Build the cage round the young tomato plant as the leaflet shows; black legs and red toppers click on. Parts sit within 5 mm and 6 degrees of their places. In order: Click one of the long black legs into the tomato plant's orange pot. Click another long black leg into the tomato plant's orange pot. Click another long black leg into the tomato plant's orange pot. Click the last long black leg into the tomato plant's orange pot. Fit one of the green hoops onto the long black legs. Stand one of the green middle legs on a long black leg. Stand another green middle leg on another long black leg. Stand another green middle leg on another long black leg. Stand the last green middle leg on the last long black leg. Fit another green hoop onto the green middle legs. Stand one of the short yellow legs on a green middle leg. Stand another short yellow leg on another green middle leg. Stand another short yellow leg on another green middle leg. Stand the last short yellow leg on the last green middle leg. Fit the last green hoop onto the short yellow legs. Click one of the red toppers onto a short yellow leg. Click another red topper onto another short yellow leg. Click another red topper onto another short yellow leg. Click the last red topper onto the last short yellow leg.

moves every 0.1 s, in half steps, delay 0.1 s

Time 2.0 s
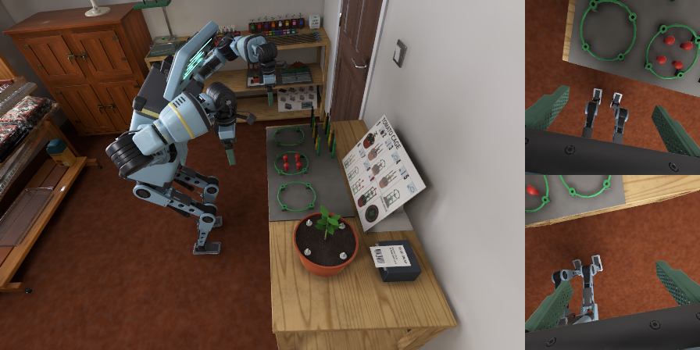C546 R462658430501600501506501400110e396621393 L494672540500600500505500400110e447631600

hold
R500496500 L500496500
R498488500e498486502 L500486500e506504502
R498476500e494472502 L498474500e510502503
R500464500500500498500e494460503 L500464500e508490501
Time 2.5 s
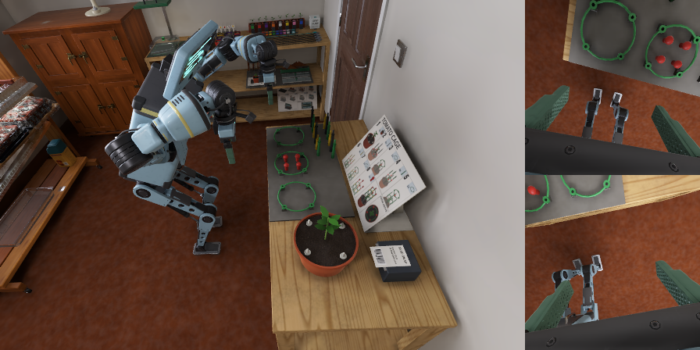C546 R461655430501600501506501400110e396618394 L494668540500600500505500400110e448631600

R500456500e494454505 L500456500500500498500e504478496
R498446500e493450507 L498446500e500472494
R498448500e495452508 L498446500e501470492
R498454500e496454506 L500454500e499468492
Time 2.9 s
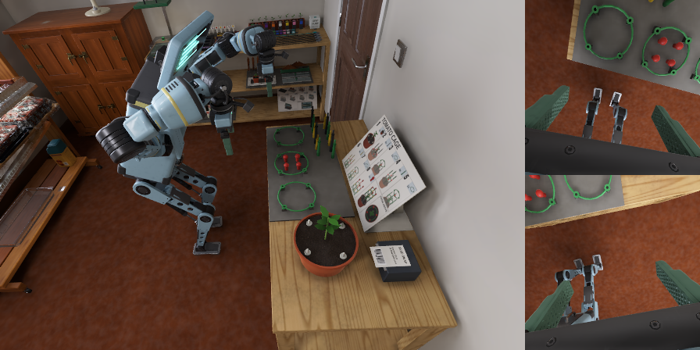C546 R461645430502600501505501400110e394610395 L494658540501600500505500400110e449627599

R500456500e494454503 L500458500e497466494
R500460500500500498500e494454503 L498460500e496466496
R498460500e492452503 L498458500e495464494
R498458500e494452503 L500456500500500498500e493462493
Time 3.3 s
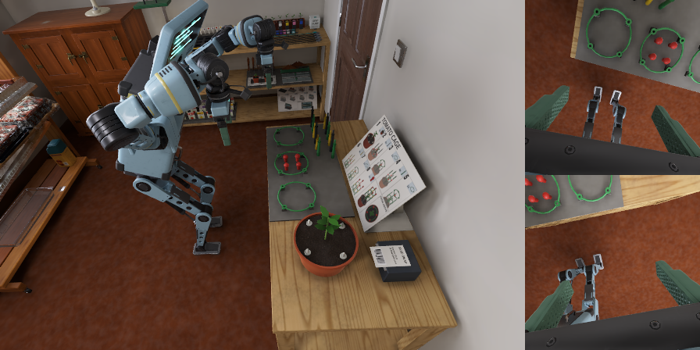C546 R461635430502600501505501400110e393600396 L494649540501600500505500400110e448620598

R500458500e494450503 L500458500e493460493
R500456500e494448505 L498456500e491458491
R498454500e492448505 L498454500e489458489
R498458502e492448505 L498456500e487460489
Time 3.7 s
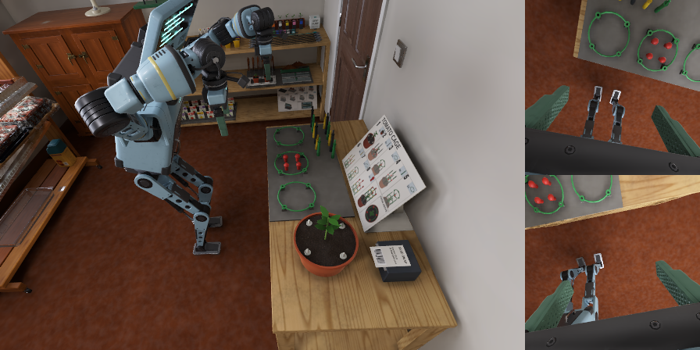C546 R461625430502600501505501400110e392589397 L493639540502600500505500400110e446611596

R498458502500500498500e491446507 L500458500e485458487
R500460500e489446507 L500458500500500498500e481458484
R500460498500500500500e491446509 L500460500e480458480
R502462500e495446514 L500464500500500500500e476460474
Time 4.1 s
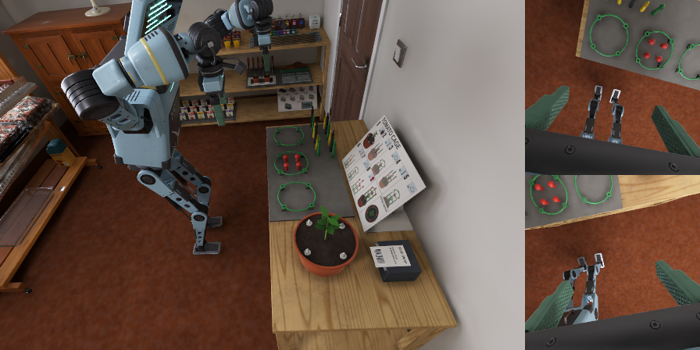C546 R460616430503600501505501400110e390577398 L493629540503600500505500400110e443602594

R504470502500500502500e497450516 L502474500500500502500e475466468
R506484500e499460516 L504488500500500502500e475476464
R508498501500500502500 L506504500500500504500e486494471
R508506501500500502500 L506510500e499506486
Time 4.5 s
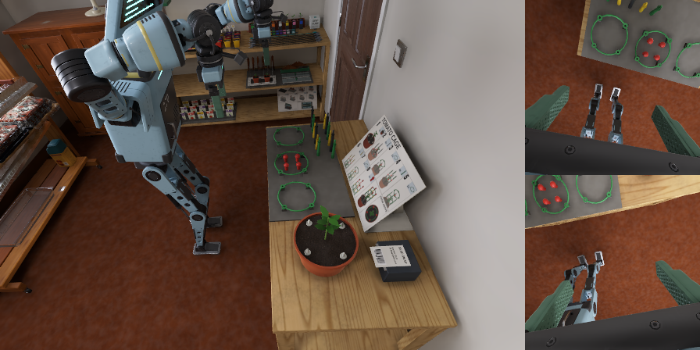C546 R461610430502600501505501400110e389566401 L494624540501600500505500400110e437594587

L506510500e506508498
R500494500 L502492500
hold
hold
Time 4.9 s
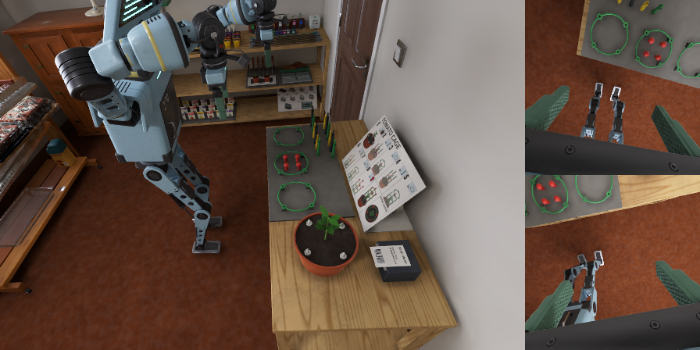C546 R462612430501600501505501400110e390566402 L495626540500600500505500400110e437596585

R498498500500500500500 B501499499
B504497495
R502498498 B508493489
B512488483
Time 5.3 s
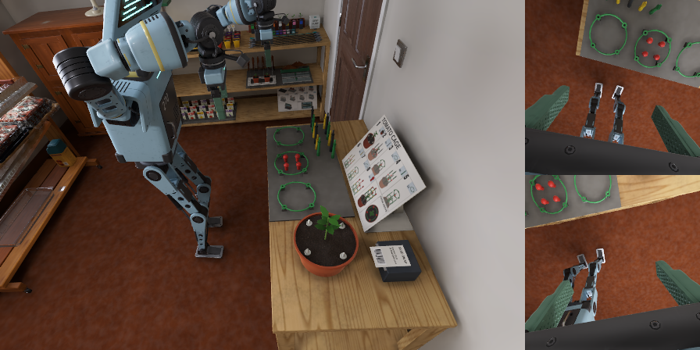C546 R462611429501600501504501400110e390566402 L496626538500600499504499400110e438595584

B516484477
B521480471
B524477465
B527474461
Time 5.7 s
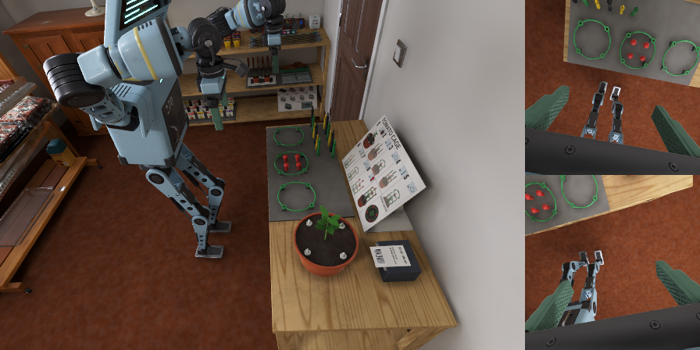C546 R462611411501600501495501400110e389566390 L506625517500600499495499400110e453595568

B530470457
B533467453
B535465449
B537463446
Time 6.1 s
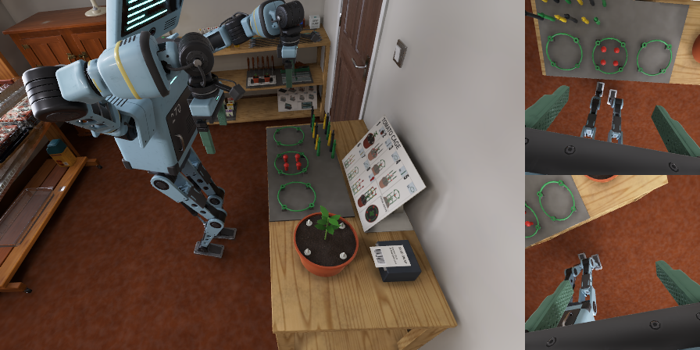C546 R461611388501600501483501401110e386566379 L517625488500600500483500402110e468595549

B538462444
B539461443
B540460443
B540460443
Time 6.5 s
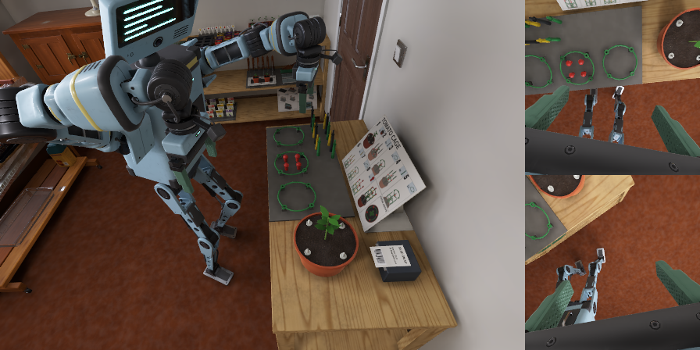C546 R455611356501600500466501406110e379566360 L527625445500600500466500406110e489595514

B539460443
B538461443
B537462445
B536464448
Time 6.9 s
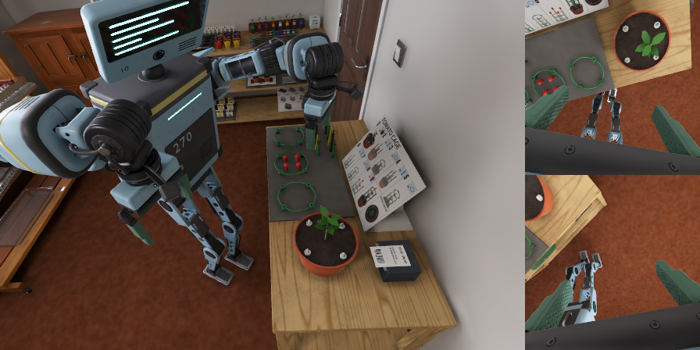C546 R442611325501600500451501413110e368566342 L529625400500600500450500413110e503595474

B534467452
B531470456
L500500504500500500500 B528473460
B525476464
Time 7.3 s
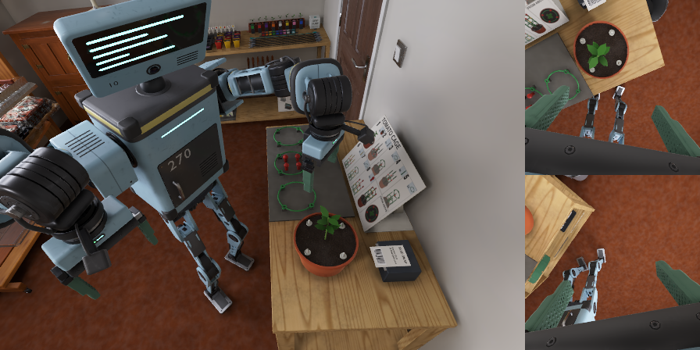C546 R428612301501600500439501421110e357566329 L525626363500600500438500421110e510595439

B522479469
B518483474
B514487480
B510491486
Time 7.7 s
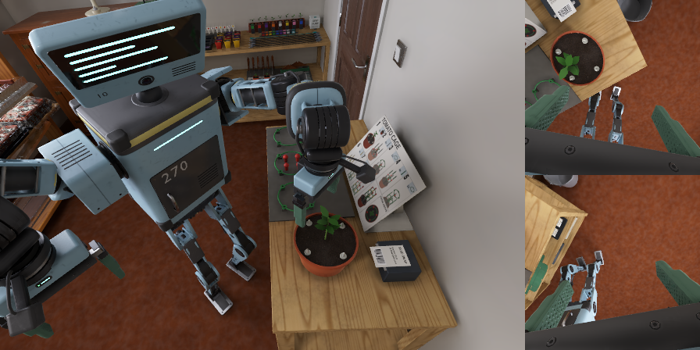C546 R418612288501600500432501427110e348566321 L519626341500600500431500427110e512595416

B505495493
hold
hold
L500498502
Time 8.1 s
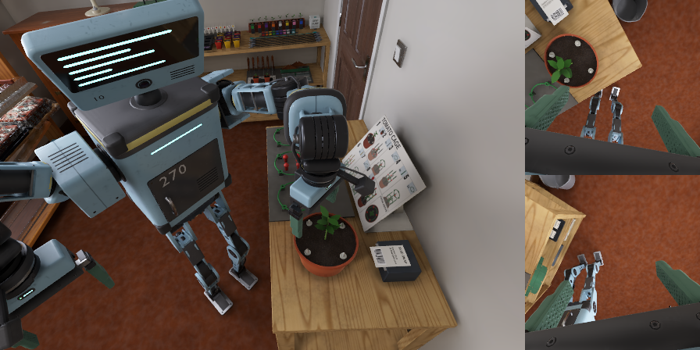C546 R415611285501600500430501428110e346566319 L518626336500600500430500429110e512595409

hold
hold
hold
hold
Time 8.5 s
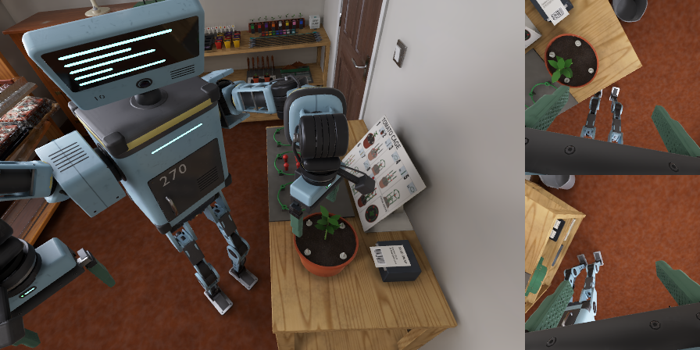C546 R415611285501600500430501428110e346566319 L518625336500600500430500429110e512595410

hold
L505504518500498500460
L509510541500496500460e540492549
L517520568500492500460e558494577
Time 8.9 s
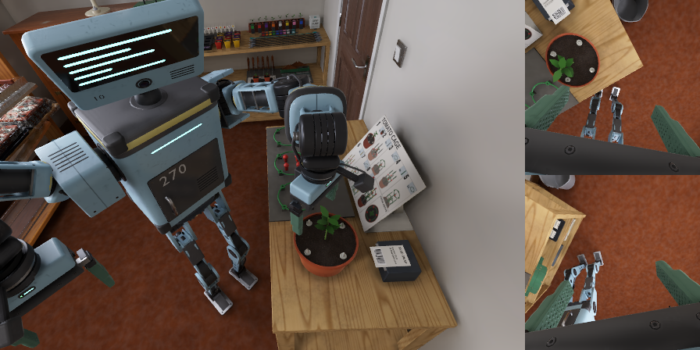C546 R415611285501600500430501428110e346566319 L519626339500600500431500428102e513595411

L519526586500488500460
L520532596500486502460
L522534598500486502460
L522534598500484500500
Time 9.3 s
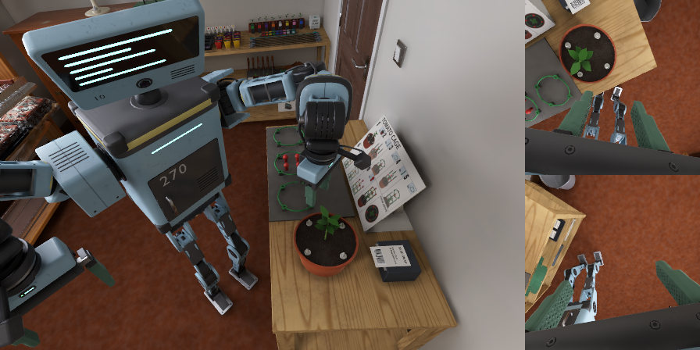C546 R415611286501600500430501428110e346566319 L523632358500600499437500422044e527596430

L522532600502484500500
L522532600502484502500
L522532600502482502500
L522534600500482500500e512520601
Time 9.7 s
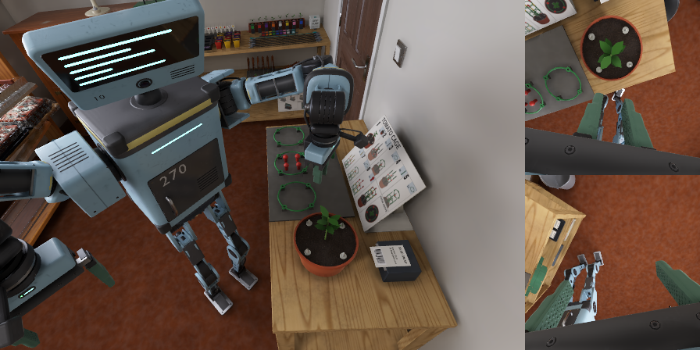C546 R415611286501600500430501428110e346566319 L528639379500600499448499415026e536602452

L522532600500482500500e504520603
L520532600502480500500e498524600
L520534598502478502500e492528598
L522534598502480502500
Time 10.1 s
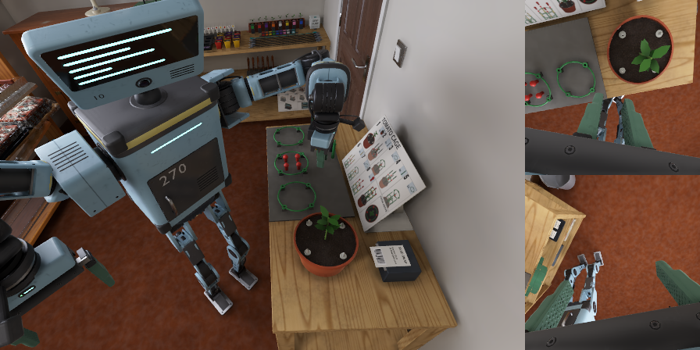C546 R415611286501600500430501428110e346565319 L534647401500600500461500408026e537607474

L522532600500480500500
R500500500 L522532600500478500500
L522532598502478500500
L522532598502478500500
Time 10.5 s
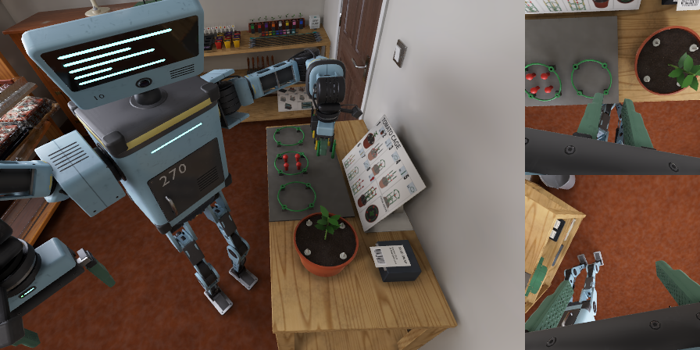C546 R415611286501600500430501428110e346566319 L540655425500600500478500402026e531616501

L520532598500478500500
L522532600500478500500
L522532600502478500500
L522532600502478500500
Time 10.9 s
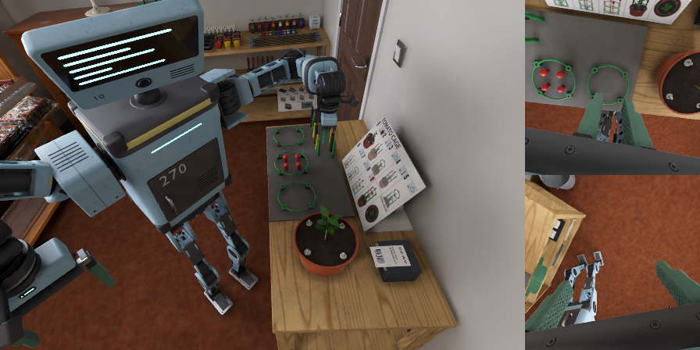C546 R415611286501600500430501428110e346566319 L544661444500600499493499400026e523621515

L522532598500478500500
L522534598500478500500
L522534598500478500500e440522547
L520532600502480500500e440522543
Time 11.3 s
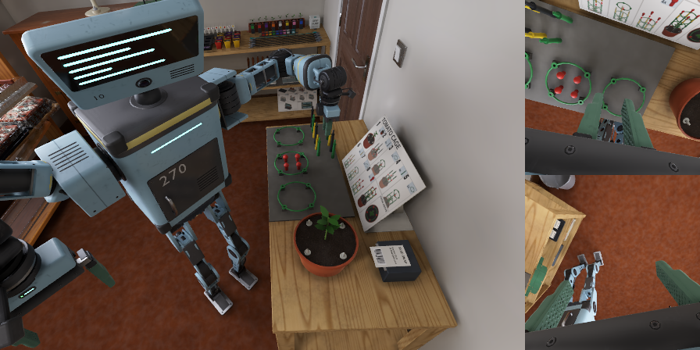C546 R415611286501600500430501428110e346566319 L550668466500600499510500400026e510625529

L522532600502480498500e445518536
L522532598500480498500
L522534598500480500500
L522532600502480500500
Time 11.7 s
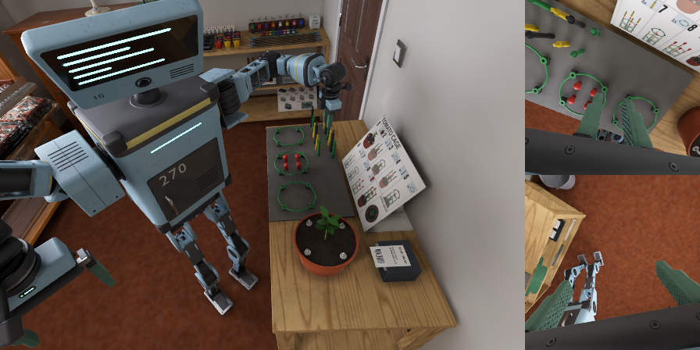C546 R415611286501600500430501428110e346565319 L555675488500600499525499403026e497629538

L522532598500480500500e465508515
L522532598500480500500e471510512
L522532598502482500500e479506508
L522532598502482498500e488504505
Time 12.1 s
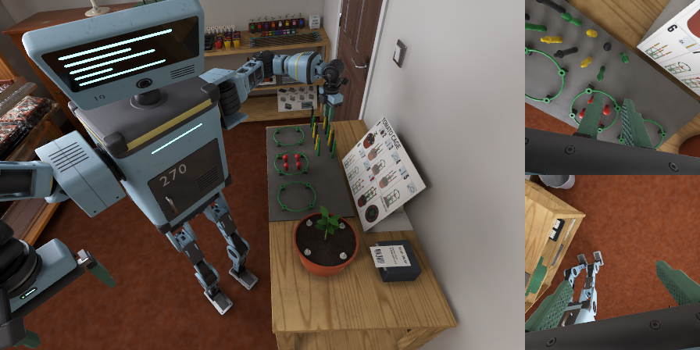C546 R415611285501600500430501428110e346566319 L560682510499600500539500408026e490630541

L520534600500482498500e492504503
L522534600500484500500e498504500
L522532598500486500500e508502497
L520534594502486500500e517502493
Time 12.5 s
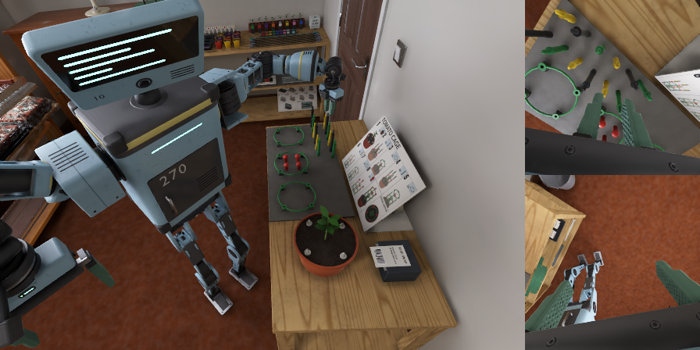C546 R415611286501600500430501428110e346566319 L566691534499600499552500414026e489631542

L521534586502488498500e523504490
L518534572500492498500
L514534555500494500500
L509532533
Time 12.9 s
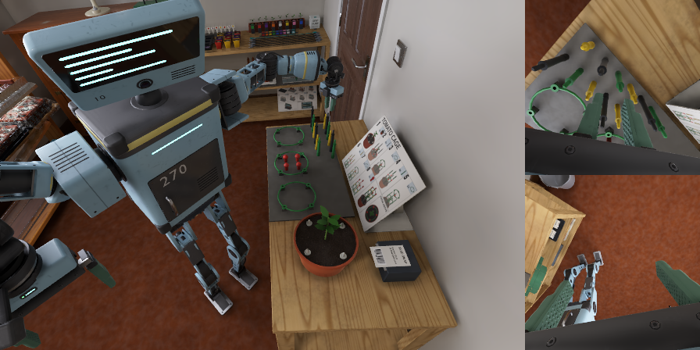C546 R415611285501600500430501428110e346566319 L569698549500600499557500418026e493632540

L505528516502498498500
L502516506
hold
hold
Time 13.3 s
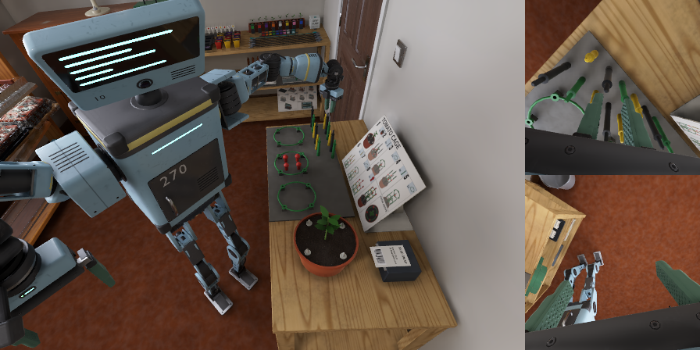C546 R415611286501600500430501428110e346566319 L570702553500600500559500419026e496632538

L499512508
L499528516
L499536514
L499538510
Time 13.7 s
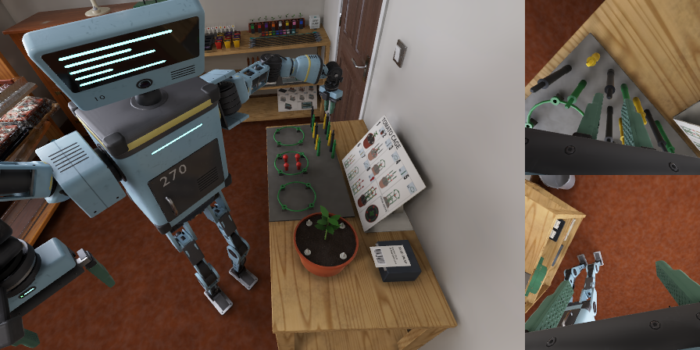C546 R415611286501600500430501428110e346566319 L570706555500600500559500419026e496633538

L500534504
L500526502
L500518500e504510496
L498510500e500510500
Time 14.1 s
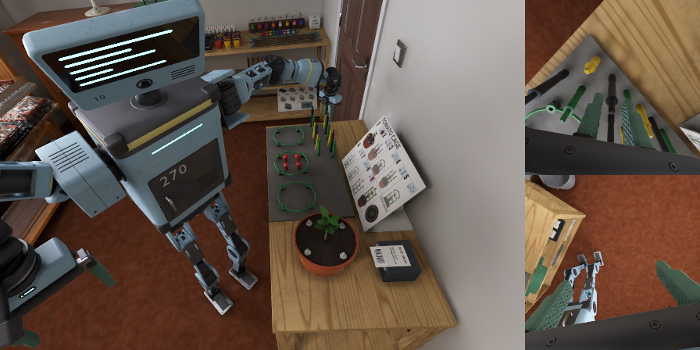C546 R415611285501600500430501428110e346566319 L570713556500600500559500419026e499634536

L498504500
hold
hold
L502500498500500500474
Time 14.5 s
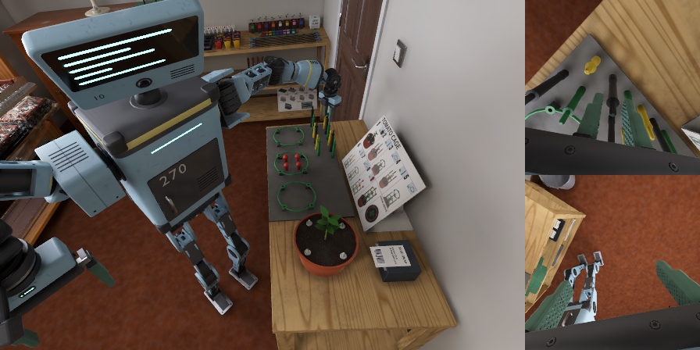C546 R415611286501600500430501428110e346566319 L570714556500600500559500419026e499635536

hold
hold
hold
L500496500
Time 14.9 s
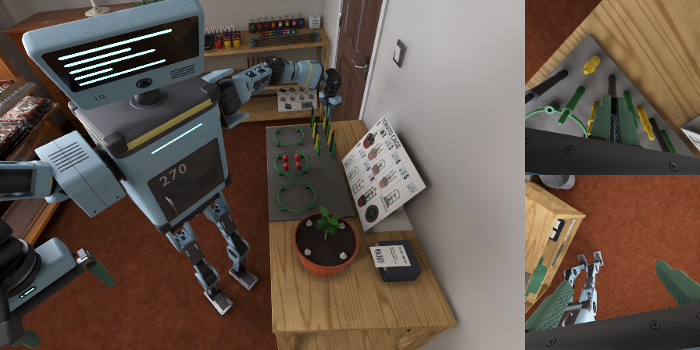C546 R415611286501600500430501428110e346566319 L570714555500600500559500419006e499635536

L500478500
L500454500
L500426500
L500406500e483482511
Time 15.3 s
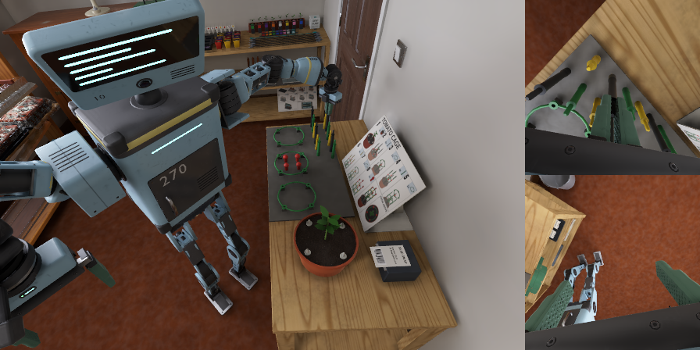C546 R415611286501600500430501428110e346566319 L570707555500600500559500419006e497634537

L498396498e485484511
L499394492e489484507
L500396476
L501404458
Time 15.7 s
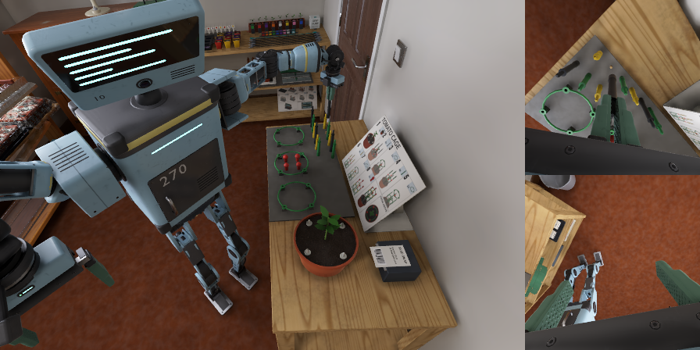C546 R415611286501600500430501428110e346566319 L570682553500600500559500419006e493629540

L502418432
L501436412e502496500
L500458400e510504497
L503474394
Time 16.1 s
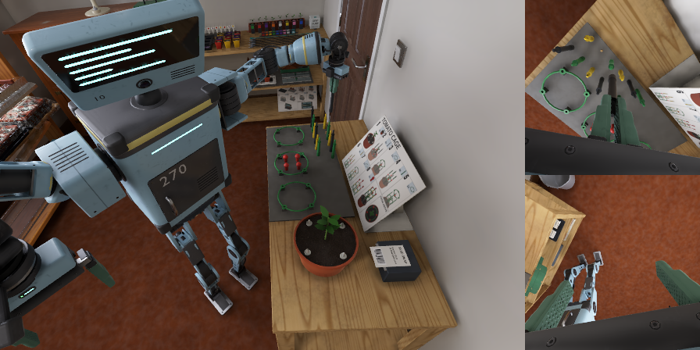C546 R415611286501600500430501428110e346566319 L570668538501600500559500419006e493627540

L501490392
L501496390
L501502390
L501502392
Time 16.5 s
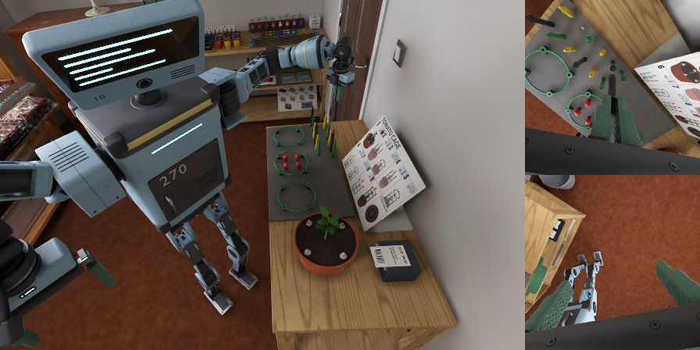C546 R415611286501600500430501428110e346566319 L569666512500600501559500419006e498626538

L501500390
L501500390
L501502392
L501500392
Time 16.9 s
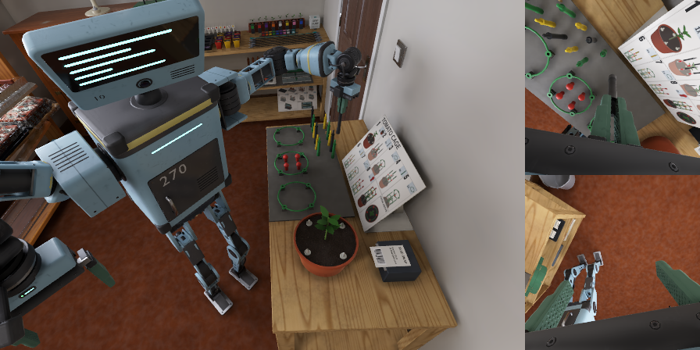C546 R415611286501600500430501428110e346566319 L569666491500600500559500419006e504625534

L501500390
L501500390
L501502392
L501500392
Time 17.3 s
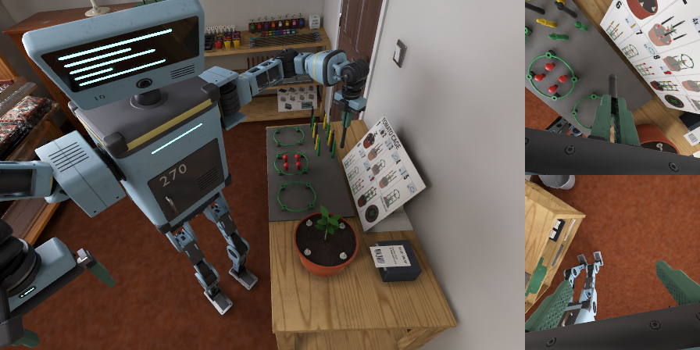C546 R415611286501600500430501428110e346566319 L569666467500600500559500419006e515623524

L501500390
L501500390e552488430
L501502390
L503498392
